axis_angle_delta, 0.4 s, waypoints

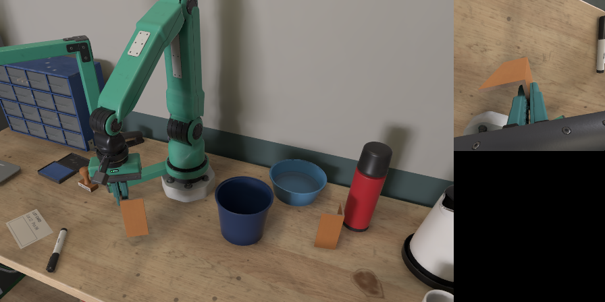R 129 -241 147, 0 0 -100, -36 -93 0, 5. Camera 792 -363 712, -70 45 -55, 53 85 1

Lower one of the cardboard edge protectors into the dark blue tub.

position: 2.4 5.9 8.8; rotation: 0.02 0.04 1.00 8.1; gripper: 0.6
